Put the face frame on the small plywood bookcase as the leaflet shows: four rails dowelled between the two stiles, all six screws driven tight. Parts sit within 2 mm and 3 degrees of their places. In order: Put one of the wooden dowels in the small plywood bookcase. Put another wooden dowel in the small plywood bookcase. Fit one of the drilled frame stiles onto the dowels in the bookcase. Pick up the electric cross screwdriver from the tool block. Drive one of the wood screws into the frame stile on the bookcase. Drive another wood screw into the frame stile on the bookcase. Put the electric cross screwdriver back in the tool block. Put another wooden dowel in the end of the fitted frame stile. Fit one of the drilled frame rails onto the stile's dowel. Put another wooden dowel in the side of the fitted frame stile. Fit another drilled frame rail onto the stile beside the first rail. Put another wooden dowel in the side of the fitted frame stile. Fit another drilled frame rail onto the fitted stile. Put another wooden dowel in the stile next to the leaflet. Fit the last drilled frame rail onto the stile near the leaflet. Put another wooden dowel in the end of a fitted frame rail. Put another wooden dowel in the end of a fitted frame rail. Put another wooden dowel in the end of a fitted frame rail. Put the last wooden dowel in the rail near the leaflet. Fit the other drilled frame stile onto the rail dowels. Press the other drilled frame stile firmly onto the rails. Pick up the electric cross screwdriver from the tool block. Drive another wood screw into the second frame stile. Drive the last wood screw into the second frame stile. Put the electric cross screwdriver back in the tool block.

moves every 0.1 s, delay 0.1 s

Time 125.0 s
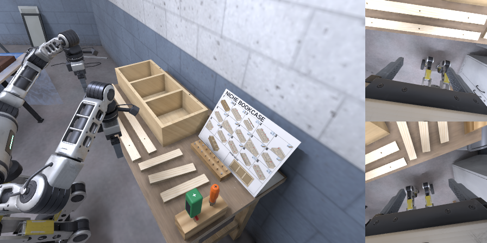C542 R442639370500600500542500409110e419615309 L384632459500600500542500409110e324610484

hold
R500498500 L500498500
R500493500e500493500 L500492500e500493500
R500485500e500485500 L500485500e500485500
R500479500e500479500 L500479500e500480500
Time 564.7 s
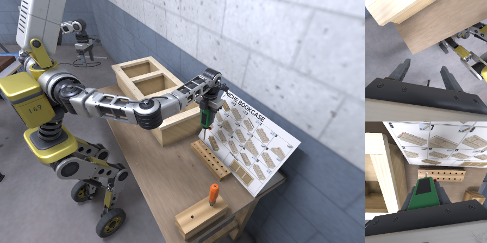C542 R528655423500600500573500431042e473608377 L355644543497600496486495401077e286605543

R498509498
R498510498
R499510498
R499508499
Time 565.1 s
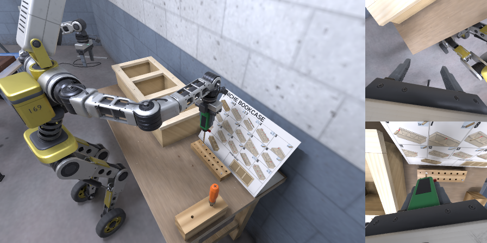C542 R527659422500600500573500431042e472609376 L355644543497600496486495401077e286605543

R500505500
R500505500
hold
hold
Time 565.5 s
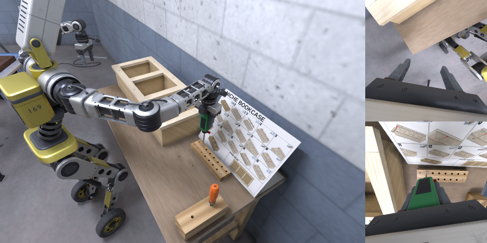C542 R527661422500600500573500431042e472610376 L355644543497600496486495401077e286605543

hold
hold
hold
R500500499
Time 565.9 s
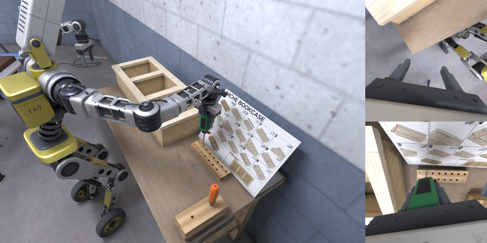C542 R527661422500600500573500432042e472610376 L355644543497600496486495401077e286605543

R500495499
R500488500
R500482501
R500479501
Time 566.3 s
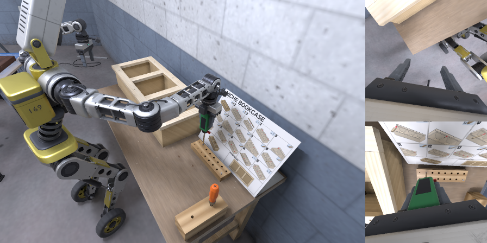C542 R527660422499600500573500431042e472610376 L355644543497600496486495401077e286605543

R500478500
R500480500
R500485500
R500491500
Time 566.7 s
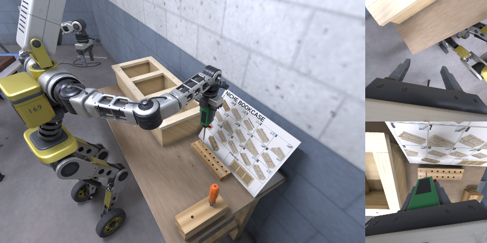C542 R527650422500600500573500431042e472607377 L355644543497600496486495401077e286605543

Re500494501
hold
hold
hold
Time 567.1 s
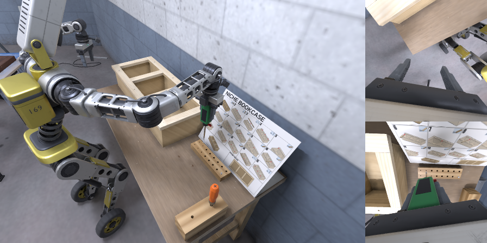C542 R527649422500600500573500431042e472606377 L355644543497600495486495401077e287606543

R496493504
R491484510
R483471517
R478461523
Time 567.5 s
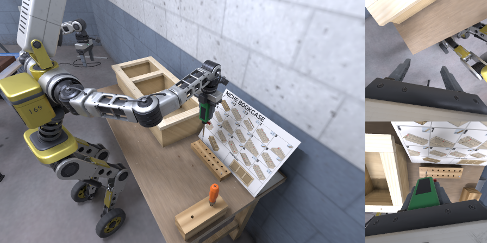C542 R526646424500600500573500431042e472605377 L355644543497600496486495401077e287606543

R475455527500499500500
R473455528
R470461530
R467469533e500480515
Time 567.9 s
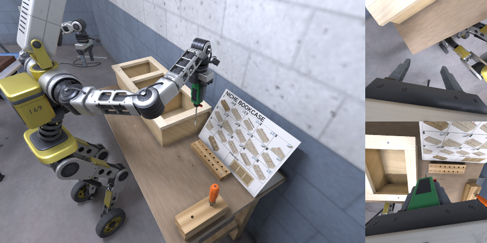C542 R513626436500600500573500432042e473598384 L355644543497600496486495401077e287606544

R464482537e499477515
R461492541500500500500e498479516
R460498542e499483521
R459499543e499487524
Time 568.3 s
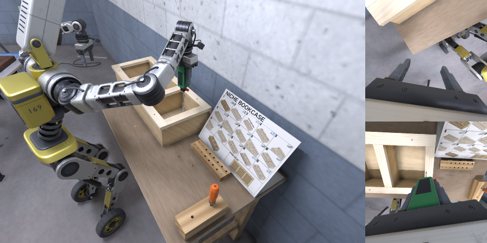C542 R497619453500600500573499432042e473590392 L355644543497600496486495401077e286605543

R458499543e499489527
R458499544500500500500
R459500544
R459500544
